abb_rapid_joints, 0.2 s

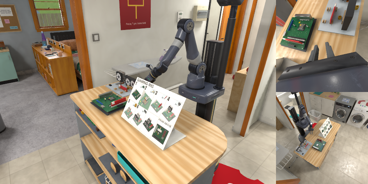R joints 12 31 111 96 -31 121, 481 -208 137, 37 -61 -70, -86 -51 -2, 26. Torso joints 521. Base. Camera 1287 820 666, -54 -73 -42, -80 60 -2
MoveAbsJ [12.1,30.6,110.8,96.2,-31.3,120.7], vmax, fine, tool0;
g_MoveTo 25.6;
Set_torso [520.9];
Set_base [0.0,0.0,0.0];

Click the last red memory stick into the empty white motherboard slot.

MoveAbsJ [18.2,33.5,104.8,102.0,-32.7,115.1], vmax, fine, tool0;
Set_base [0.0,-0.1,0.0];
